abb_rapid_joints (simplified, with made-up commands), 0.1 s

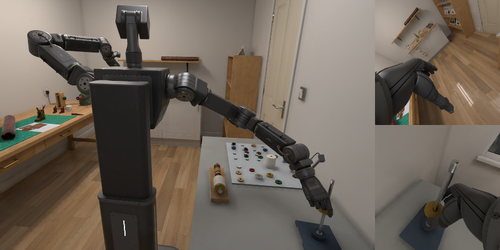R joints 39 55 141 80 -62 -36 35, -170 -728 135, 2 -43 -90, -100 -4 0, 27, tips 12 12 105, 13 66 105, 5 38 52, -9 36 47, -18 35 42. L joints -9 121 30 125 98 -62 52, 443 264 485, 0 0 -100, -100 0 0, 81, tips 13 10 103, 18 -89 104, 3 -89 105, -11 -90 102, -24 -88 86. Torso joints 833. Base. Camera -825 -333 626, 94 12 -31, 13 -99 2
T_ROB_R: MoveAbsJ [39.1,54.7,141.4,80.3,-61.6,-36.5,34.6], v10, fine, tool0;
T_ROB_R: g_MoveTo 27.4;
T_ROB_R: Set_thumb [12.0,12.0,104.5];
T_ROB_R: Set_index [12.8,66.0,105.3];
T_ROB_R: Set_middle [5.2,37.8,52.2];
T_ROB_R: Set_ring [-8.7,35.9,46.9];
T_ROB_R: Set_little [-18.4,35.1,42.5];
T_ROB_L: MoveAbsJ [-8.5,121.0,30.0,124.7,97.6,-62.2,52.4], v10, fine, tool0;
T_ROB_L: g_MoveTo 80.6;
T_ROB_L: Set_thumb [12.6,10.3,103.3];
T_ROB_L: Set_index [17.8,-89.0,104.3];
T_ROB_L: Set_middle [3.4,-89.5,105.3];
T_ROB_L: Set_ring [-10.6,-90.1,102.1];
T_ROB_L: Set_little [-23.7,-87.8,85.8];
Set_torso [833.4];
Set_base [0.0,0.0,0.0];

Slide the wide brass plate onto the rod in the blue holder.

T_ROB_R: MoveAbsJ [27.0,49.0,149.0,70.3,-61.4,-32.6,45.6], v500, fine, tool0;
T_ROB_R: g_MoveTo 12.1;
T_ROB_R: Set_thumb [12.9,21.8,103.5];
T_ROB_R: Set_index [13.5,56.8,104.4];
T_ROB_R: Set_middle [5.2,37.9,52.2];
T_ROB_R: Set_ring [-8.8,36.1,46.8];
T_ROB_R: Set_little [-18.1,35.1,42.4];
T_ROB_L: MoveAbsJ [-8.5,121.0,30.0,124.7,97.5,-62.2,52.4], v10, fine, tool0;
Set_base [0.1,0.0,0.0];
